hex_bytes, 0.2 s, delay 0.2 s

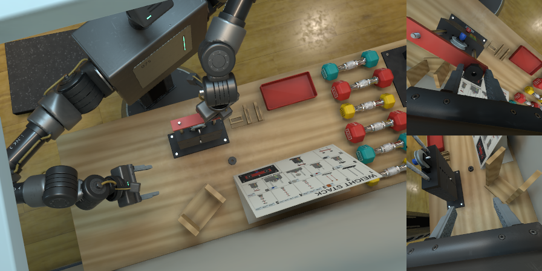R -156 1025 50, 62 77 18, 28 0 -96, 72. L 41 941 245, 0 100 0, 80 0 60, 41. Base. Camera 1311, 0 98 18, 100 0 0

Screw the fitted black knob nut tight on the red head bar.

8008008008008008005888017FB8007FC802354A09800800800
